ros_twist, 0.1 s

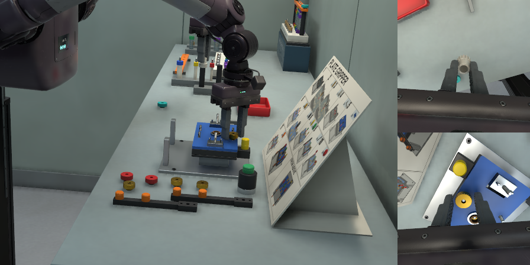R 569 -68 83, 0 0 -100, -75 -66 0, 33. L 441 305 183, 0 0 -100, -35 -94 0, 17. Base. Camera 652 -1411 525, -12 94 -32, 99 14 6

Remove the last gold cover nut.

right_twist: {linear: {x: 0.002, y: 0.005, z: 0.002}, angular: {x: -0.02, y: 0.00, z: -1.77}}
right_gripper: {position: 0.033}
left_twist: {linear: {x: 0.000, y: 0.000, z: 0.000}, angular: {x: 0.00, y: 0.00, z: 0.00}}
left_gripper: {position: 0.000}
cmd_vel: {linear: {x: 0.000, y: 0.000}, angular: {z: 0.00}}
